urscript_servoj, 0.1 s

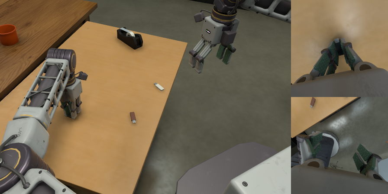R joints 94 49 -75 113 -81 105 -114, 484 -167 276, 0 0 -100, 0 -100 0, 99. L joints 70 31 -72 64 71 -89 -20, 708 238 25, 0 1 -100, -77 -64 -1, 17. Torso joints 240. Camera 52 328 718, 61 -38 -70, -48 -88 6
servoj([1.6348, 0.8623, -1.3081, 1.9798, -1.4057, 1.8379, -1.9972]) # right
rq_move(30) # right
servoj([1.2237, 0.5409, -1.2534, 1.1137, 1.2372, -1.5523, -0.3459]) # left
rq_move(215) # left
set_torso([0.240])

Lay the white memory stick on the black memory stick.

servoj([1.6432, 0.8399, -1.3745, 1.9205, -1.4414, 1.7865, -2.0661]) # right
rq_move(50) # right
servoj([1.2469, 0.5482, -1.2397, 1.1647, 1.2467, -1.6010, -0.2652]) # left
rq_move(254) # left
set_torso([0.241])
